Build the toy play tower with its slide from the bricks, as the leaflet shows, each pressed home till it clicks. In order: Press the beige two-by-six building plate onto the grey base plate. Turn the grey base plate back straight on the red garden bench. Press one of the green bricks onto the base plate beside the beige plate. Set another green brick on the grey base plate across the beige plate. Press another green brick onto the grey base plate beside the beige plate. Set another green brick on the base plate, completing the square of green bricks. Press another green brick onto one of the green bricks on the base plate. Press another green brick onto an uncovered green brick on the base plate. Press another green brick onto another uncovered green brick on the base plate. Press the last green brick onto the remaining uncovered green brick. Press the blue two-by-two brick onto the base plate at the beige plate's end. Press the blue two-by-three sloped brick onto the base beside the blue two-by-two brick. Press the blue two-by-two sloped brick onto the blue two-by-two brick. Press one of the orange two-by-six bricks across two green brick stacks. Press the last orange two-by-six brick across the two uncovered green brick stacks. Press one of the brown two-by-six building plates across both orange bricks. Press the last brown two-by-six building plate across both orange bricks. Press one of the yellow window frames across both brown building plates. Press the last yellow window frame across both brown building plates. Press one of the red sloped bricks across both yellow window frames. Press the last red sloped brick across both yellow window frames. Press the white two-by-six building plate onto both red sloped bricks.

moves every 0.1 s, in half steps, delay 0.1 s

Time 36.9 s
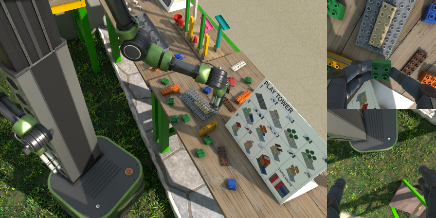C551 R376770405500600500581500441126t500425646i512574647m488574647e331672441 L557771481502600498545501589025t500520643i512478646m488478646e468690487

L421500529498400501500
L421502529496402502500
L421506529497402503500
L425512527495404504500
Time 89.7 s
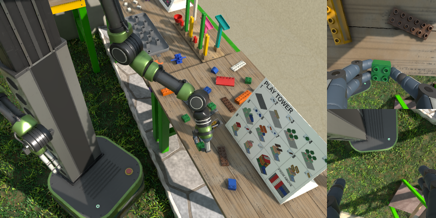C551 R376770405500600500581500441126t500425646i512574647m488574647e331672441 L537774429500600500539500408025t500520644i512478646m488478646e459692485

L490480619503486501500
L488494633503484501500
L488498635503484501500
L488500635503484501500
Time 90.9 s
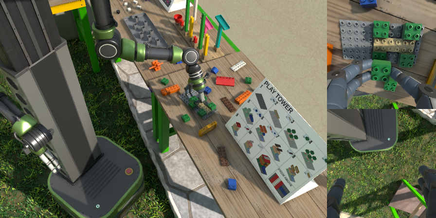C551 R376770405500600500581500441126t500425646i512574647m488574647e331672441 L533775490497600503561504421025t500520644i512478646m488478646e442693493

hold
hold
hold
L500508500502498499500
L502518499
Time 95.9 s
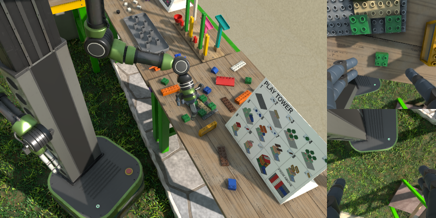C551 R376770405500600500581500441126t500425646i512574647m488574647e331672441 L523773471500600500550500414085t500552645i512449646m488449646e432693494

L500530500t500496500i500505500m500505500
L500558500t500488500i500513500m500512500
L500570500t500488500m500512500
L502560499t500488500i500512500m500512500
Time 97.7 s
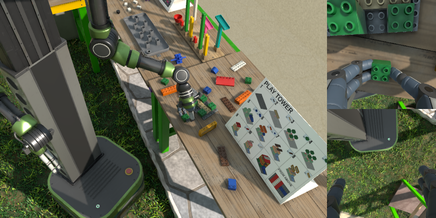C551 R376770405500600500581500441126t500425646i512574647m488574647e331672441 L523787472500600500550500414025t500520644i512478646m488478646e437693494

L499478498
L499470498
L500458500500502500500
L502450504
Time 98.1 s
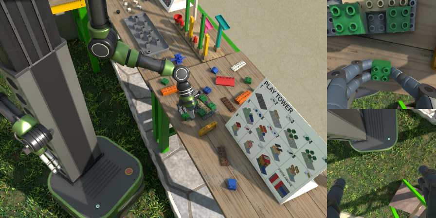C551 R376770405500600500581500441126t500425646i512574647m488574647e331672441 L523783471500600500550500414025t500520644i512478646m488478646e435693494

L512440517500498500500
L525438535501494502500
L545450561503490501500
L563468581503488503500
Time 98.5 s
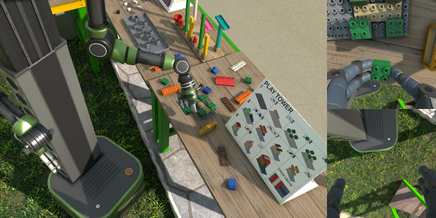C551 R376770405500600500581500441126t500425646i512574647m488574647e331672441 L526772475500600500552500414025t500520644i512478646m488478646e435693493

L571488595503486503500
L574496596503486503500
L563504586503488503500
L552510571503490503500t500474489
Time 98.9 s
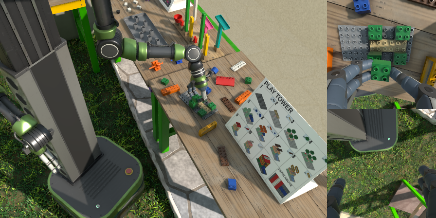C551 R376770405500600500581500441126t500425646i512574647m488574647e331672441 L539770492498600502559502419025t500520644i512478646m488478646e448693494

L536518550503494501500
L522520530502496499500
L510516513502498499500
hold
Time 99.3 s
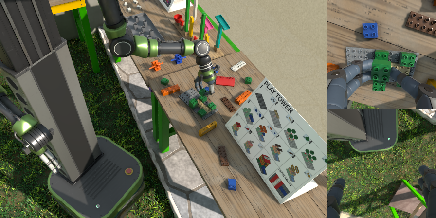C551 R376770405500600500581500441126t500425646i512574647m488574647e331672441 L546773500497600503562504421025t500521644i512478646m488478646e456693496

hold
hold
L497518499501498497500
L498534501503496497500
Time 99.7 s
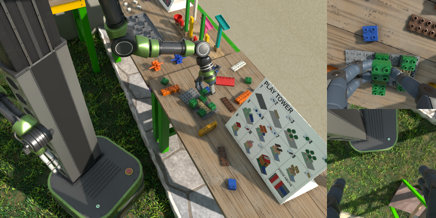C551 R376770405500600500581500441126t500425646i512574647m488574647e331672441 L546775501498600503562504422025t500521644i512478646m488478646e456692496

L498534501
L500522500
L500512500
hold
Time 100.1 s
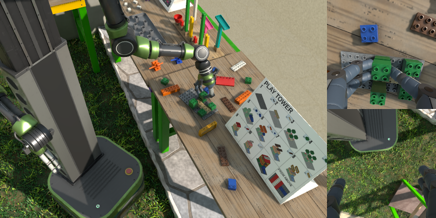C551 R376770405500600500581500441126t500425646i512574647m488574647e331672441 L546780501499600504564504423025t500521644i512478646m488478646e457692496

L500504500
L499506498
L497512499
L496518500
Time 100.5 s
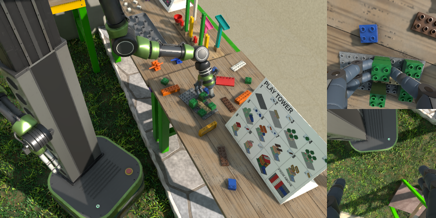C551 R376770405500600500581500441126t500425646i512574647m488574647e331672441 L546780501499600504564504423025t500520644i512478646m488478646e457692496

L496522500
L496524500
L493528499
L493532499t500472486i500524491m500523491
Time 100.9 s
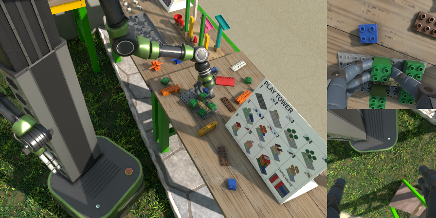C551 R375770405500600500581500441126t500425646i512574647m488574647e331672441 L546781501500600504564504423025t500520644i512479646m488478646e458692496

L493534499
L493530499
L494518501
L496506500
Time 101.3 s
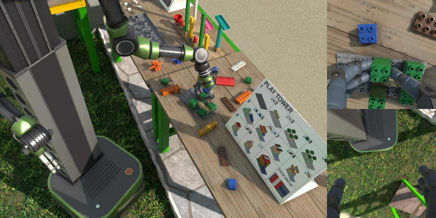C551 R375771405500600500581500441126t500425646i512574647m488574647e331672441 L546782501500600505564504423025t500520643i512478646m488478645e458692496

L496504500
hold
hold
hold
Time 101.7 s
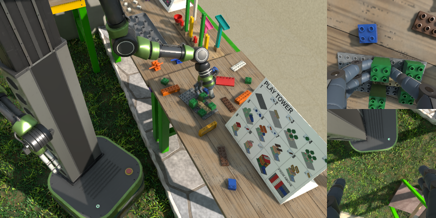C551 R376770405500600500581500441126t500425646i512574647m488574647e331672441 L546782501499600505563504423025t500520643i512478646m488478646e457692496

L496502500t500486495i500513496m500513496
L497498499t500499500i500501500m500501500
L498496501t500501500i500499500m500499500
L500490500t500502500i500497500m500497500
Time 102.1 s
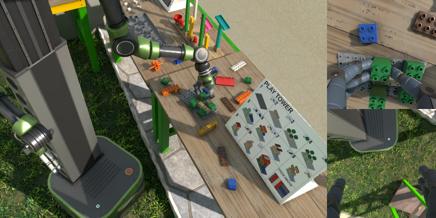C551 R376770405500600500581500441126t500425646i512574647m488574647e331672441 L546781501499600504563504423029t500522643i512476646m488476646e457692496

L500478500t500503500i500497500m500497500
L499464498
L499458498t500502500i500497500
L497458499t500503501m500498500
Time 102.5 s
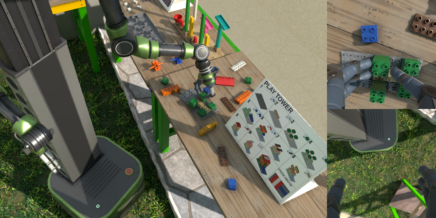C551 R376770405500600500581500441126t500425646i512574647m488574647e331672441 L546776501499600504564504423034t500525643i512473646m488473646e455693496

L498472501t500504501
L500486500t500504501i500499500
L500496500t500503501
Lt500502501m500499500
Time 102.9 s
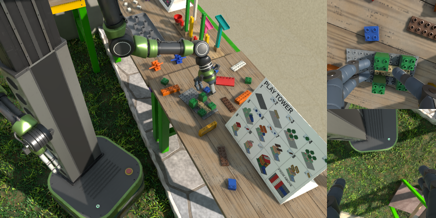C551 R376770405500600500581500441126t500425646i512574647m488574647e331672441 L546773501499600504564504423040t500529645i512472646m488472646e454693495

hold
L496498502t500505500i500495500m500495500
L481492511499498498500t500513500i500487500m500487500
L461486524499494498500t500521500i500479500m500479500
L431488542499488498500t500518500i500482500m500482500
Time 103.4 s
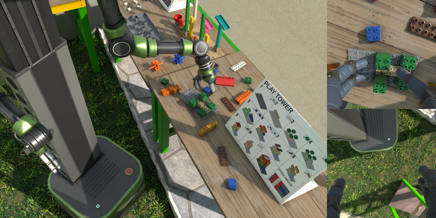C551 R376770405500600500581500441126t500425646i512574647m488574647e331672441 L543771503499600504565503424064t500541646i512460647m488460646e451693495

L408492555499486498500
L390498567497484499500m500495500
L378500575497482499500
L373504579498480501500
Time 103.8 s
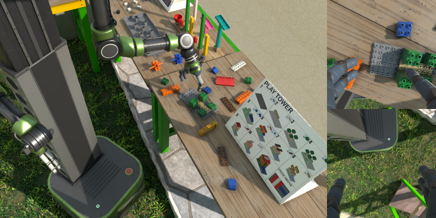C551 R376770405500600500581500441126t500425646i512574647m488574647e331672441 L525770514500600502572501430086t500552645i512450647m488449646e437693490

L374508577498480501500
L388510568498482501500
L406510558498486501500
L430510545500490500500
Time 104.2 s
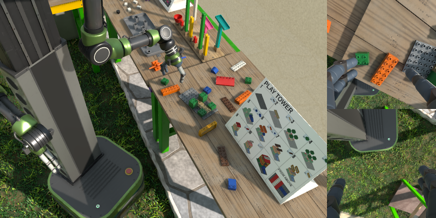C551 R376770405500600500581500441126t500425646i512574647m488574647e331672441 L505772527501600500579499439086t500552645i512449647m488449647e430692481

L450510531501494502500
L473508519501496502500
hold
hold
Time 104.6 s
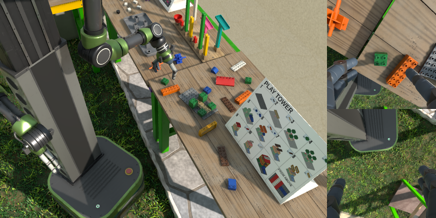C551 R376770405500600500581500441126t500425646i512574647m488574647e331672441 L498773532501600500581499442086t500552645i512449647m488449647e431692479

hold
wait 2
L500528500t500495500i500504500m500504500
L499556498t500487500i500512500m500512500
L499570498i500512500m500512500
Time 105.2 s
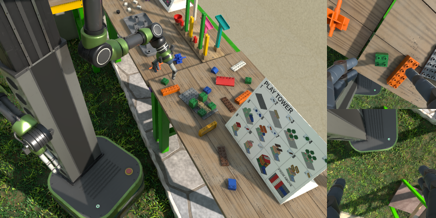C551 R376770405500600500581500441126t500425646i512574647m488574647e331672441 L498776532500600500581500442082t500550645i512451647m488451646e432692480

L499560498500498500500t500488500i500512500m500512500
L500542500t500488500i500512500m500512500
L500524500t500488500i500512500m500512500
Lt500488500i500512500m500512500
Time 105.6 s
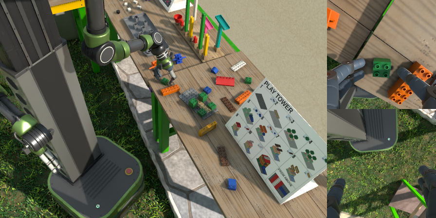C551 R376770405500600500581500441126t500425646i512574647m488574647e331672441 L498786532500600500582500442051t500534645i512466647m488466647e434692483

Lt500488500i500512500m500512500
Lt500498500i500501500m500501500
Lt500491497i500507498m500507498
Lt500481492i500515495m500515495
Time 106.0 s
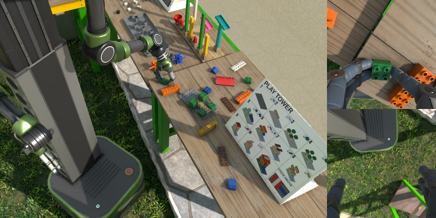C551 R376770405500600500581500441126t500425646i512574647m488574647e331672441 L498787532500600500582500442031t500524646i512476647m488475647e434692483

Lt500470486i500525491m500524491
Lt500472486i500525491m500524491
Lt500473487m500524491
hold
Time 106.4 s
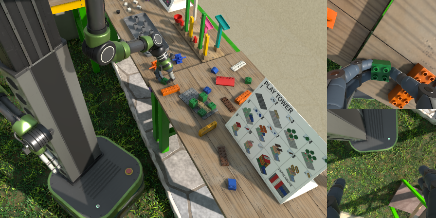C551 R376770405500600500581500441126t500425646i512574647m488574647e331672441 L498787532500600500582500442025t500520643i512478646m488477646e434692483

hold
L500494500
L500488500
L500480500
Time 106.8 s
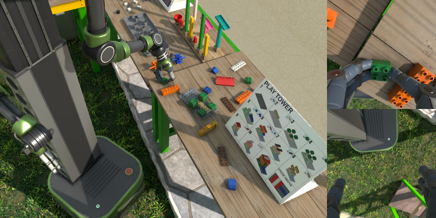C551 R376770405500600500581500441126t500425646i512574647m488574647e331672441 L498786532500600500582500442025t500520643i512478646m488477646e434692482

L499470498
L501456497
L506446493500502500500
L523440474500506500500
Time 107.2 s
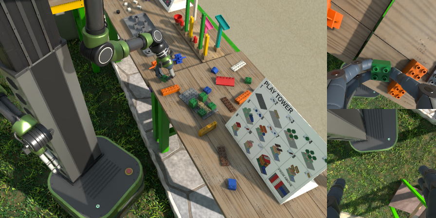C551 R376770405500600500581500441126t500425646i512574647m488574647e331672441 L498779531500600500582500442025t500520643i512478646m488477646e432692480

L543442450501510502500
L567456424501512502500
L581472406501514502500
L588486399500514500500
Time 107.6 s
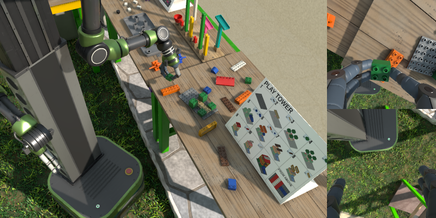C551 R376770405500600500581500441126t500425646i512574647m488574647e331672441 L507771522499600501578502437025t500520643i512478646m488477646e428691481

L591492395500516500500
L593498394500516500500
L594500392500516500500
L593500394500516500500
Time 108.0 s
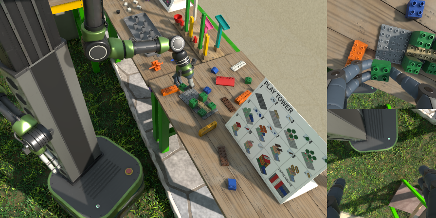C551 R376770405500600500581500441126t500425646i512574647m488574647e331672441 L525770500498600503571503429025t500520643i512478646m488477646e432693491

L591500395500514500500
L581504406500514500500
L568510421500512500500
L546518446
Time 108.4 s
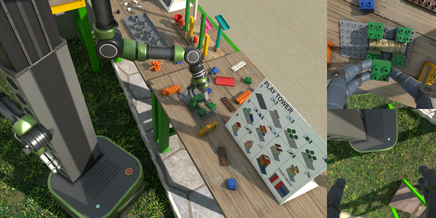C551 R376770405500600500581500441126t500425646i512574647m488574647e331672441 L539771483498600504564504423025t500520643i512478646m488477646e446693493

L529522467498504501500
L513516485t500474489i500525490
L506508493500502500500
hold
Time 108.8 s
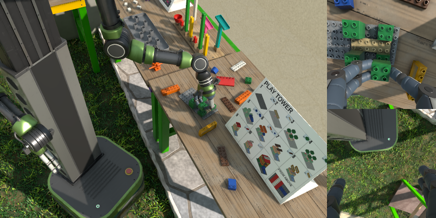C551 R376770405500600500581500441126t500425646i512574647m488574647e331672441 L543774478497600503563505422025t500520644i512478646m488478646e451693493

hold
L498498501
L498502501
L500516500499498498500
L501532502498496496500
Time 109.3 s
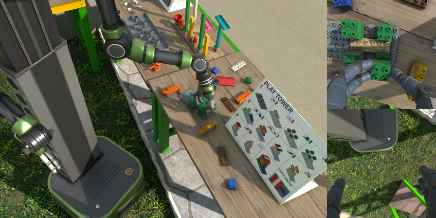C551 R376770405500600500581500441126t500425646i512574647m488574647e331672441 L543775478497600504562504422025t500520644i512478646m488478646e451693493

L501532502
L501522502
L500512500
L497508499
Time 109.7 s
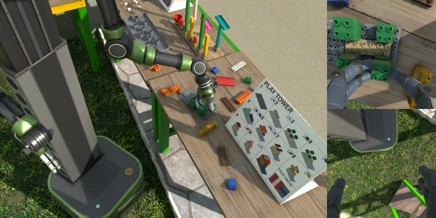C551 R376770405500600500581500441126t500425646i512574647m488574647e331672441 L544779479499600503564503423025t500520644i512478646m488478646e453693493

L497506499
L497506499
L498510501
L496516500
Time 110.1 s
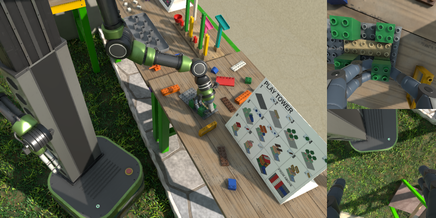C551 R376770405500600500581500441126t500425646i512574647m488574647e331672441 L544780479499600503564503423025t500520644i512478646m488478646e453693493

L494522501
L494524501
L492528501
L492532501t500472487i500523492
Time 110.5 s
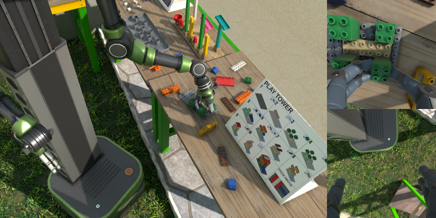C551 R375770405500600500581500441126t500425646i512574647m488574647e331672441 L544781479500600503564503423025t500520644i512478646m488478645e453693493

L492532501
L492530501
L494518501
L496506500
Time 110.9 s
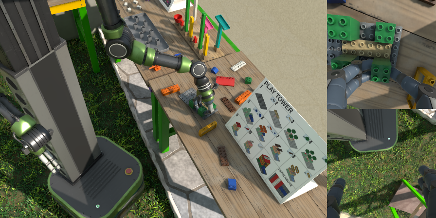C551 R375771405500600500581500441126t500425646i512574647m488574647e331672441 L544782479500600503564503423025t500520644i512478646m488478645e454693493

L496504500
hold
hold
hold
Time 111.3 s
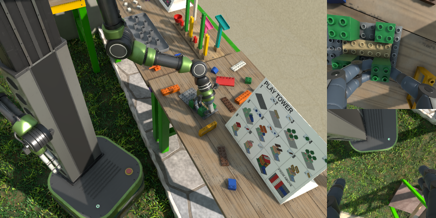C551 R376770405500600500581500441126t500425646i512574647m488574647e331672441 L544781479499600503564503423025t500520644i512478646m488478646e453693493

L496502502t500486495i500512497m500512497
L496498502t500499500i500501500m500501500
L498496501t500501500i500499500m500499500
L500490500t500502500i500497500m500497500
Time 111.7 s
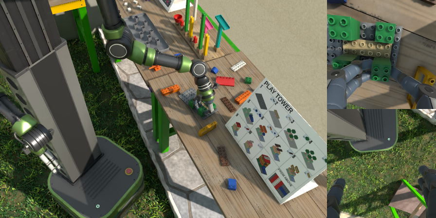C551 R376770405500600500581500441126t500425646i512574647m488574647e331672441 L543781479499600503564503423029t500522644i512477646m488476646e453693493

L502478499t500503500i500496500m500497500
L500464500m500497500
L497458499
L497458499t500503500i500498500
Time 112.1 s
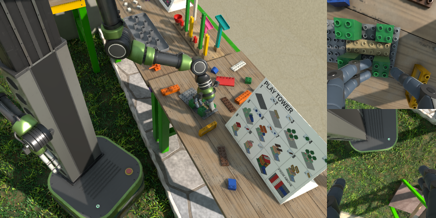C551 R376770405500600500581500441126t500425646i512574647m488574647e331672441 L544776479499600503564503423035t500525644i512473646m488473646e451693493

L500472500t500504501m500499500
L500486500t500504501m500499500
Li500499500m500499500
Lm500499500
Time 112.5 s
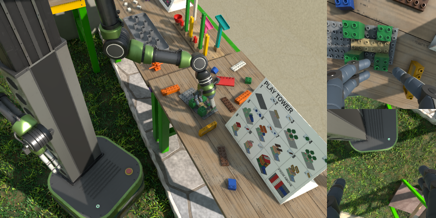C551 R376770405500600500581500441126t500425646i512574647m488574647e331672441 L544772479499600503564503423040t500529645i512472646m488472646e450693493

Lt500501500
L501498502t500505500i500496500m500495500
L512484512500496500500t500513500i500488500m500487500
L527468525499490498500t500520500i500480500m500480500
L548452542499484498500t500518500i500481500m500482500
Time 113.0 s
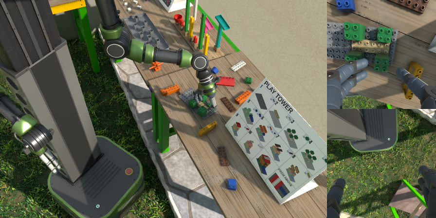C551 R376770405500600500581500441126t500425646i512574647m488574647e331672441 L546770480499600503565503424063t500541646i512461647m488461647e451693493

L566442558499480498500
L583434572500476500500
L592428581500474500500i500498500
L596426586499472498500
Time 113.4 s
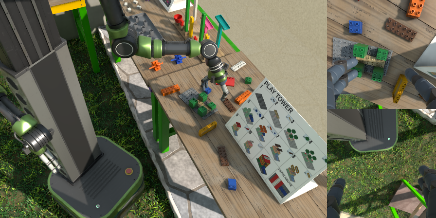C551 R376770405500600500581500441126t500425646i512574647m488574647e331672441 L560759492499600502575502434085t500552645i512449647m488450646e462691495

L596424586499472498500
L596424586499472498500
L596424586500472500500
L596424586500472500500
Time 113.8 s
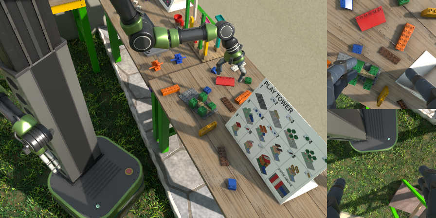C551 R376770405500600500581500441126t500425646i512574647m488574647e331672441 L578745508499600501586501449086t500552645i512449647m488450646e478686500

L596424586499472498500
L596424586501472497500
L593426583501472497500
L582432575499476498500
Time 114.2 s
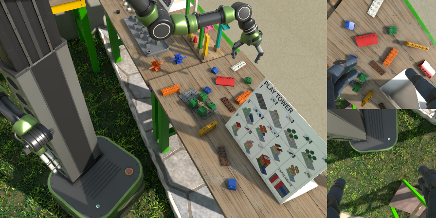C551 R376770405500600500581500441126t500425646i512574647m488574647e331672441 L596732523500600500594500465086t500552645i512449647m488450646e496676507

L569442561499480498500
L552454547499484498500
L536466532502488499500
L517480519
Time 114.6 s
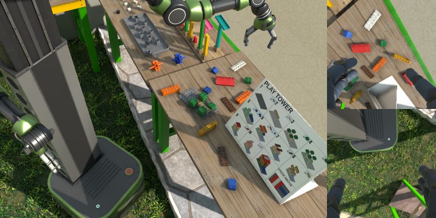C551 R376770405500600500581500441126t500425646i512574647m488574647e331672441 L607724533500600500597500475086t500552645i512449647m488450646e507665512

hold
L498496501
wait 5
L497496497
hold
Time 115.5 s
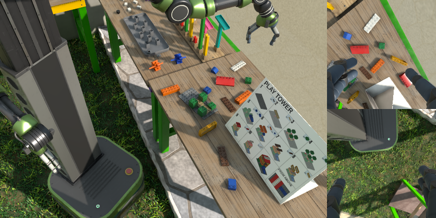C551 R376770405500600500581500441126t500425646i512574647m488574647e331672441 L608723533500600500597500476086t500552645i512449647m488450646e508664513

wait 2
R497502499 L496500500
R497510499e499510498 L496506500e501510502
R497522499e499522498 L498518501e501522502
R497534499e497536499 L497532499e501536502
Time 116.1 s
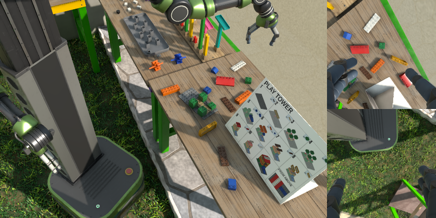C551 R376772405500600500581500441126t500425646i512574647m488574647e331674441 L608724534500600500597500476086t500552645i512449647m488450646e508666513

R497546499e499546498 L497544499e501544502
R497556499e501552497 L497554499e501548502
R497560499e503554497 L497558499e501548502
R497556499e501552497 L497552499e501548502
